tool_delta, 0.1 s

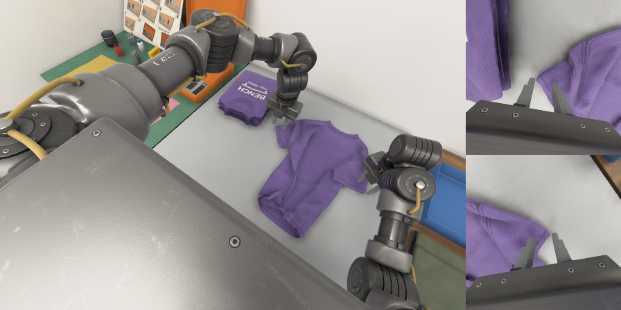R 427 609 253, 5 100 2, 32 0 -95, 34. L 179 608 510, 3 100 4, 80 0 -60, 34. Base. Camera 649, 0 86 52, 100 0 0

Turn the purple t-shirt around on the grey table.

R499500510 L498500511 B500500500
